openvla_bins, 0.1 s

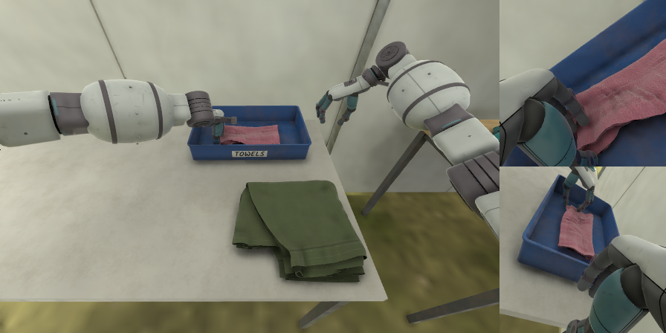R 321 -184 788, -5 69 72, -97 -20 12, 46, tips 21 24 153, 30 91 155, 6 91 155. L -126 -115 818, -1 62 79, -1 79 -62, 39, tips 21 -29 153, 30 -88 154, 6 -88 154. Base. Head 0 46. Camera 542, 0 -70 -72

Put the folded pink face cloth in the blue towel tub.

128 128 128 128 128 128 99 128 128 128 128 128 128 128 128 128 128 128 128 128 128 128 83 128 128 128 128 128 128 128 128 128 128 128 128 128 128
